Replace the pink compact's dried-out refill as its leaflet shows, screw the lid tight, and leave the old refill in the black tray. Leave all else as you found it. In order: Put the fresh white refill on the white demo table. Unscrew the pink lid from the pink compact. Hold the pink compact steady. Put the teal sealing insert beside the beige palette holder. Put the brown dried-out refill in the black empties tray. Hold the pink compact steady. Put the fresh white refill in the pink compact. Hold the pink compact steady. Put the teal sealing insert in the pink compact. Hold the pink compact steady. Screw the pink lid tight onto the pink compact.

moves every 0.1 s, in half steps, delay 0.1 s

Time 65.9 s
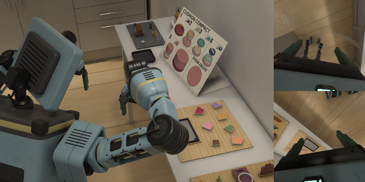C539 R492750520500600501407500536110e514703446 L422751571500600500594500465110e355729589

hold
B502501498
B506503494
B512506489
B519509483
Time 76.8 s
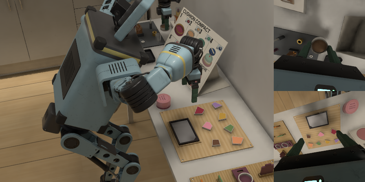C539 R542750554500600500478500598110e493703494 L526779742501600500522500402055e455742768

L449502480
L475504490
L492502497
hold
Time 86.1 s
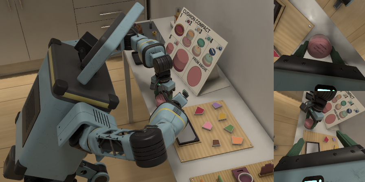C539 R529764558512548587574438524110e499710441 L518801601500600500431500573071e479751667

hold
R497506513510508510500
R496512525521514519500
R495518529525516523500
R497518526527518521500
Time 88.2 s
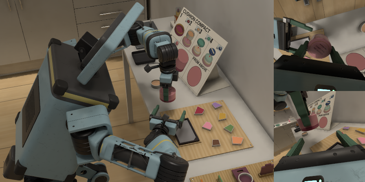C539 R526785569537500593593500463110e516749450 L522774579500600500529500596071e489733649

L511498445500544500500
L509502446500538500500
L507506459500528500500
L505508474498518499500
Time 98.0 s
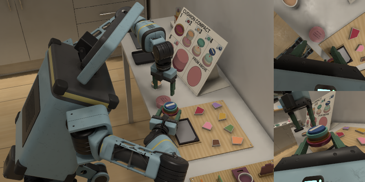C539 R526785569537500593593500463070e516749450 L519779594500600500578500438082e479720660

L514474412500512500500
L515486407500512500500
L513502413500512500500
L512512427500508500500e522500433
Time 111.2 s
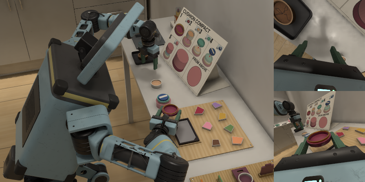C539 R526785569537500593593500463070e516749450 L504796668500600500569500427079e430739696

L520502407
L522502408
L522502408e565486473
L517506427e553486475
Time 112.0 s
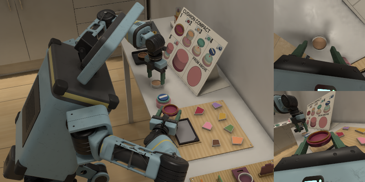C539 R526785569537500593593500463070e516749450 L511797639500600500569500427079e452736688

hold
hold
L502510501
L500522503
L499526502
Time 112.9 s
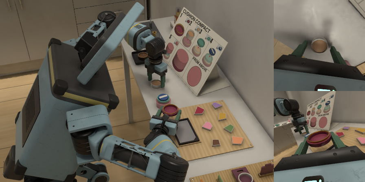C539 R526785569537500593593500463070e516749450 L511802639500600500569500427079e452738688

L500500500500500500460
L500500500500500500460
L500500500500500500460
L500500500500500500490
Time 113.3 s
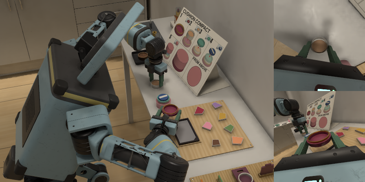C539 R526785569537500593593500463070e516749450 L511802639500600500569500427056e452738688

L500500500500500500490
L500500500500500500490
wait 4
L500492500
L500480497
L501448486
L505420468
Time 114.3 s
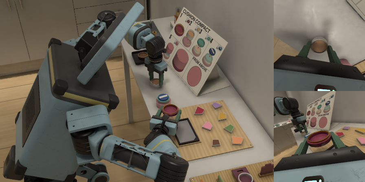C539 R526785569537500593593500463070e516749450 L511799639500600500569500427056e452738688

L509414443e535456472
L511430422e549456460
L514448409e556458452
L516460403
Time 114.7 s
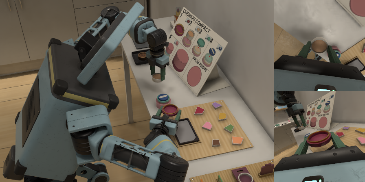C539 R526785569537500593593500463070e516749450 L513783625500600500569500427056e459730683

L517472398
L516478396
L516484396
L515488394e555480421
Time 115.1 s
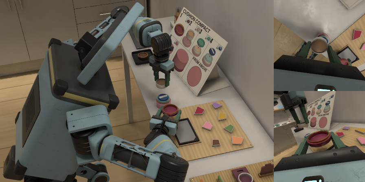C539 R526785569537500593593500463070e516749450 L517777606500600501569501427056e473724670

L516492393e550480417
L519494392e547484412
L516496393
L515498397
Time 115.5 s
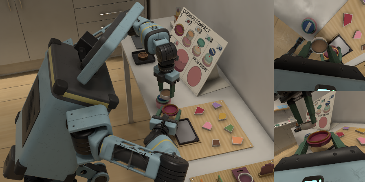C539 R526785569537500593593500463070e516749450 L521775581500600501569501427056e485720651

L512504420
L508510448
L504508475
hold
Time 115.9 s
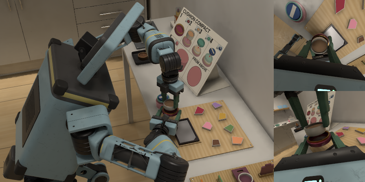C539 R526785569537500593593500463070e516749450 L524776565500600500569500427056e491720636

hold
hold
hold
L500504500
L500510500
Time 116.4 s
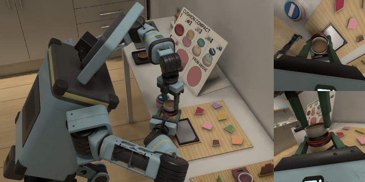C539 R526785569537500593593500463070e516749450 L524776565500600500569500427056e491721635

L500516500
L500520500
L500518500
L500514500
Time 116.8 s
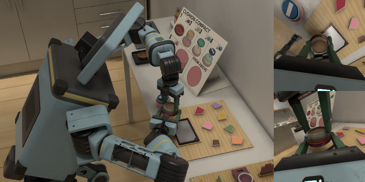C539 R526785569537500593593500463070e516749450 L524780565500600500569500427056e492722635

L500508500
hold
hold
hold
L500500500500500500522
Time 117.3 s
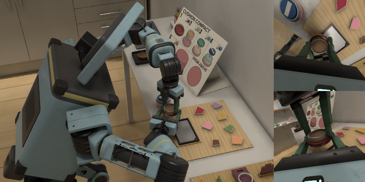C539 R526785569537500593593500463070e516749450 L524782565500600500569500427056e492723636

hold
hold
hold
hold
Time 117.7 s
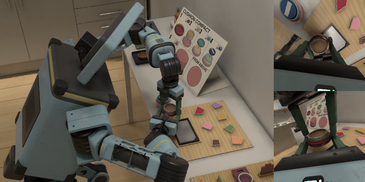C539 R526785569537500593593500463070e516749450 L524782565500600500569500427078e492723636

hold
L500486500e496486499
L499474507500500500504
L495474535
L489484565
L487494584
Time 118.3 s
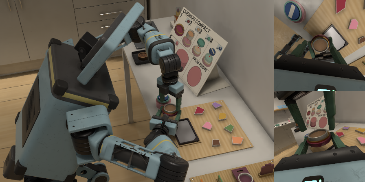C539 R526785569537500593593500463070e516749450 L523778568500600500569500427082e490721638

L486502588e466500578
L486512586
L488520583
L489536578
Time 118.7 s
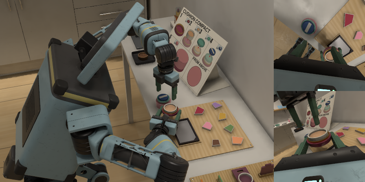C539 R526785569537500593593500463070e516749450 L520778586500600500569500427082e483721655

L491546567
L494548543
L498540519
L499524504
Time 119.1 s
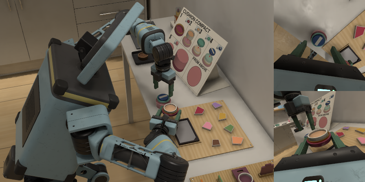C539 R526785569537500593593500463070e516749450 L518786600500600500569500427082e477727666

hold
hold
hold
L500518500e501500498
L500534500
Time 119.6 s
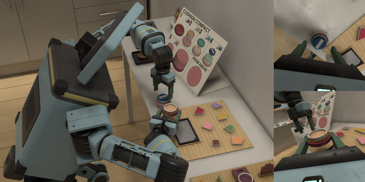C539 R526785569537500593593500463070e516749450 L518790601500600500569500427082e478729666

L500534500
L500524500
L500514500
hold
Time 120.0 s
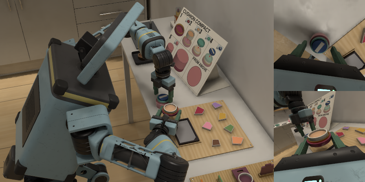C539 R526785569537500593593500463070e516749450 L518796601500600500569500427082e478731666

hold
L500500500500500500460
L500500500500500500460
L500500500500500500460
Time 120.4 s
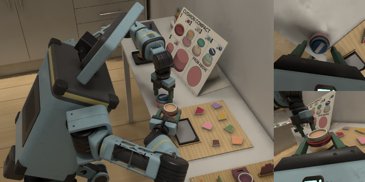C539 R526785569537500593593500463070e516749450 L518796601500600500569500427076e478731666

L500500500500500500460
L500500500500500500490
L500500500500500500490
L500498500500500500490
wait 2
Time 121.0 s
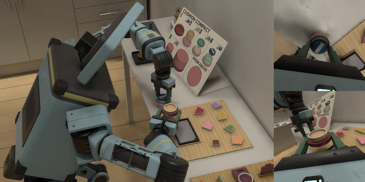C539 R526785569537500593593500463070e516749450 L518796601500600500569500427059e478731666

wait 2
L500494500
L498480499
L500448490
L503422477
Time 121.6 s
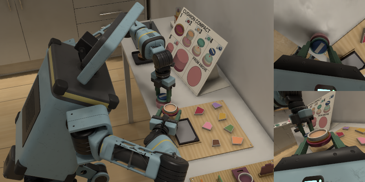C539 R526785569537500593593500463070e516749450 L518795601500600500569500427059e478731666

L508422455
L509436433e526458441
L512454417
L512470410
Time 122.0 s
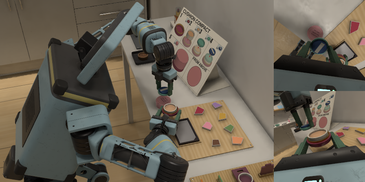C539 R526785569537500593593500463070e516749450 L519779592500600500569500427059e481723659

L515486404
L515496407
L512504427e522496433
L507508452
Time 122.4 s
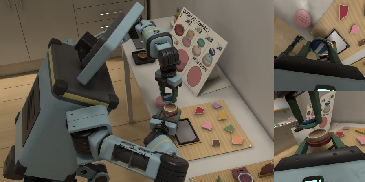C539 R526785569537500593593500463070e516749450 L523775572499600500569501427059e489720641

L503508477
L501504493
hold
hold
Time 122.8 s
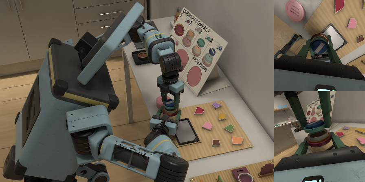C539 R526785569537500593593500463070e516749450 L524776565500600500569500427059e491720635

L500504500
L500508500
L498512499
L498514499
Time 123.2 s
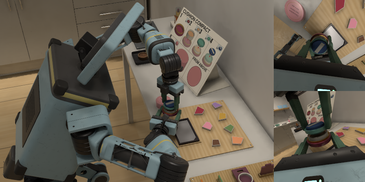C539 R526785569537500593593500463070e516749450 L524777565500600500569500427059e491720635

L500512500
L500508500
L500504500
hold
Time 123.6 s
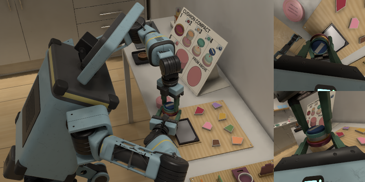C539 R526785569537500593593500463070e516749450 L523780565500600500569500427059e492722635

hold
L501500498500500500524
hold
L500500500
hold
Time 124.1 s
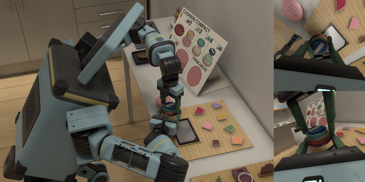C539 R526785569537500593593500463070e516749450 L524780565500600500569500427078e492722635

hold
hold
L500480500
L499462507500500500512
L493464541500496500500
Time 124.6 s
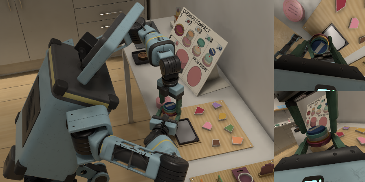C539 R527785569537500593593500463070e516749450 L524778565500600500569500427083e491721635

L488480577500490500500e473488570
L487498597500488500500e465494587
L486512598500486500500e462504587
L485530593500486500500e464520581
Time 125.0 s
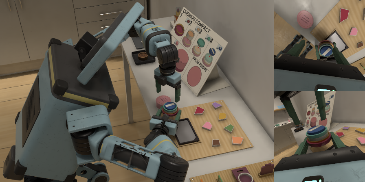C539 R526785569537500593593500463070e516749450 L521774579500600500573500431095e486719648

L487546584500486500500e466528572
L490566571502486501500e474532556
L491578549502486501500e485538539
L496570528500490500500e494532521
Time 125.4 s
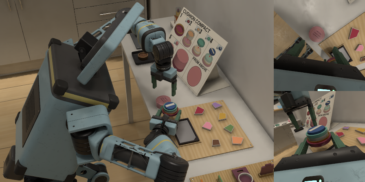C539 R526785569537500593593500463070e516749450 L518783597500600500580500439095e478724663

L498552512500494500500
L500524503
L500508500
hold
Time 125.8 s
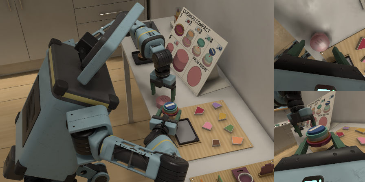C539 R526785569537500593593500463070e516749450 L518795601500600500583500444095e478729666

hold
L501528498
L501552498
L500550500
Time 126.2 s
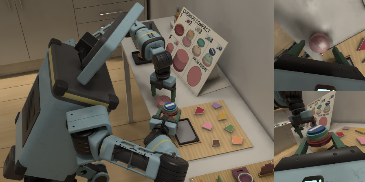C539 R526785569537500593593500463070e516749450 L518799601500600500583500444095e478730666

L500530500
L500512500
hold
L500500500
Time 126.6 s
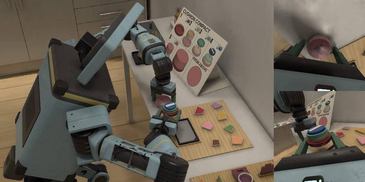C539 R526785569537500593593500463070e516749450 L518804601500600500583500444095e479735666

L500500500500500500460
L500500500500500500460
L500500500500500500460
L500500500500500500460
L500500500500500500490
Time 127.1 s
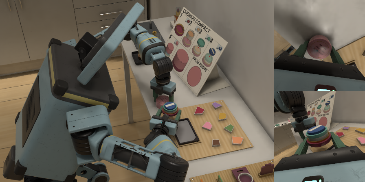C539 R526785569537500593593500463070e516749450 L518804601500600500583500444071e479735666

L500500500500500500490
L500500500500500500490
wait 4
L500492500
L500480500
L500448497
L499420492e495458493
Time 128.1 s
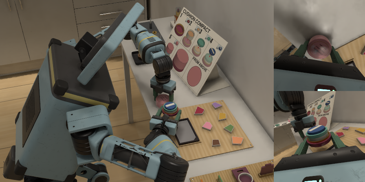C539 R526785569537500593593500463070e516749450 L518801601500600500583500444071e479734666

L502410481e498452486
L505414468500502500500e504452475
L506422454
L508430438
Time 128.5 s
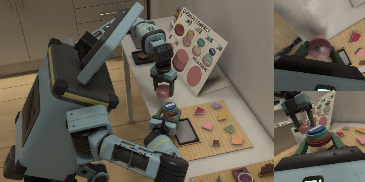C539 R526785569537500593593500463070e516749450 L519782596501600500582499443071e479724663

L511448425
L513464416500502500500
L514480409e533484416
L514492412500502500500e529490418
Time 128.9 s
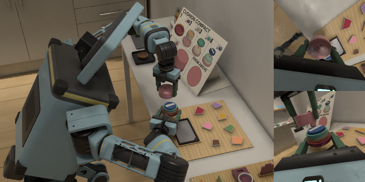C539 R526785569537500593593500463070e516749450 L521772579500600500582500442071e485718650

L512504430e520498439
L508510455e514504460
L505508478e508506481
Le501500496
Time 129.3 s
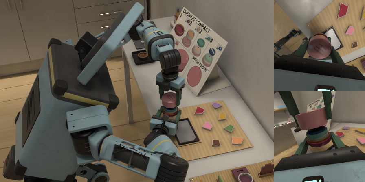C539 R526785569537500593593500463070e516749450 L524773566500600501581500442071e490717636

hold
hold
L500508500
L500516500
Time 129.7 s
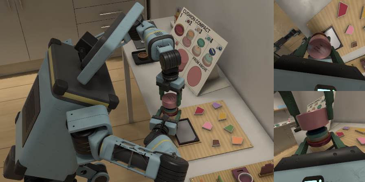C539 R526785569537500593593500463070e516749450 L524773565500600500581500442071e490717635

L500524500
L500528500
L500526500
L500520500
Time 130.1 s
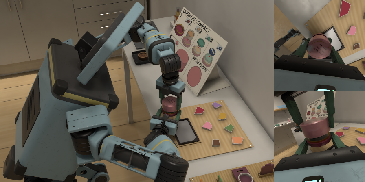C539 R526785569537500593593500463070e516749450 L524778565500600500581500442071e491720635

L500512500
L500508500
hold
hold
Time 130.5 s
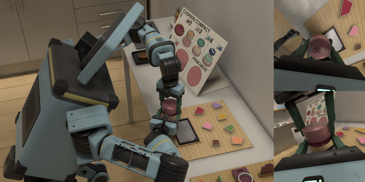C539 R527785569537500593593500463070e516749450 L524781565500600500581500442071e491721635

hold
L499500502500528500500
L499502502500558500500
L500502500502584501500e503514502
L502502501502600501500
